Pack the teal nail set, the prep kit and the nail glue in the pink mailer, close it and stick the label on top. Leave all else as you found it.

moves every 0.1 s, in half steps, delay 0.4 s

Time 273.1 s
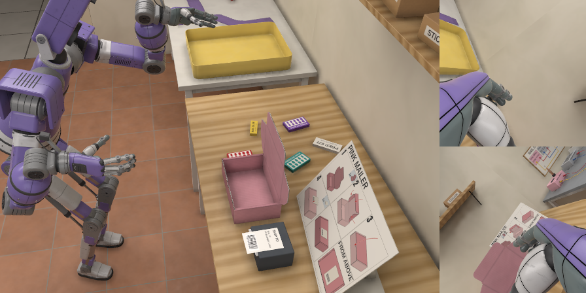C543 R423709476568510573573507432096t515488623i521606624m504606625r487607622e332764476 L486677607588515454459473413096t515512623i521394624m504394625r487393622e428733633

hold
hold
B503499499
B511497497
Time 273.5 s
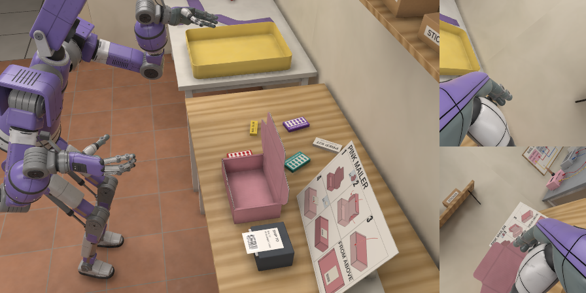C543 R423709476568510573573507432096t515488623i521606624m504606625r487607622e330763476 L487677606588516454459473413096t515512623i521394624m504394625r487393622e428735628

B522494494
B533491491
B543488488
B550486485
B556484484
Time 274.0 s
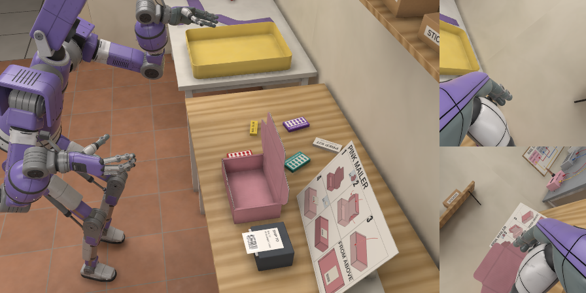C543 R425708475568510572572507431096t515488623i521606624m504606625r487607622e334763475 L489677605587515454459473413096t515512623i521394624m504394625r487393622e433735625

B560483483
L504502498 B562483482
B562482482
B560483483
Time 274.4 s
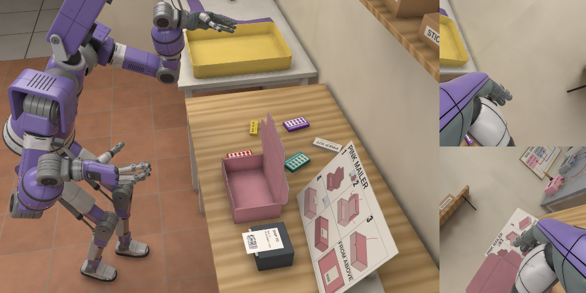C543 R440709463571510570569507428096t515488623i521606624m504606625r487607622e350763466 L509677590586515451455473415096t515512623i521394624m504394625r487393622e455735613

B557484484
B550486485
B543488487
B535490490
